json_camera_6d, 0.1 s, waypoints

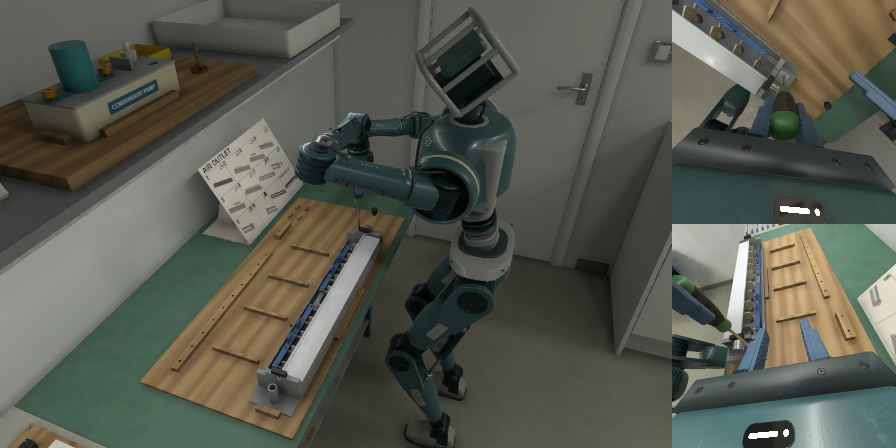R -12 -145 1608, -31 88 -36, -93 -19 32, 44. L 69 -113 1514, 4 82 57, -3 -57 82, 29. Base. Camera 1828, -3 -82 -58
{"right": {"position": [-0.012, -0.145, 1.608], "rotation": [-0.214, -0.437, -0.874, -0.928, -0.189, 0.321], "gripper": 0.044}, "left": {"position": [0.069, -0.113, 1.514], "rotation": [-0.999, 0.048, -0.005, -0.031, -0.565, 0.824], "gripper": 0.029}, "base": [0.000, 0.000, 0.000]}

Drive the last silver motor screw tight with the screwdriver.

{"right": {"position": [-0.013, -0.144, 1.608], "rotation": [-0.212, -0.433, -0.876, -0.930, -0.186, 0.317], "gripper": 0.044}, "left": {"position": [0.069, -0.113, 1.513], "rotation": [-0.737, 0.408, -0.539, -0.674, -0.398, 0.622], "gripper": 0.000}, "base": [-0.001, 0.001, 0.000]}
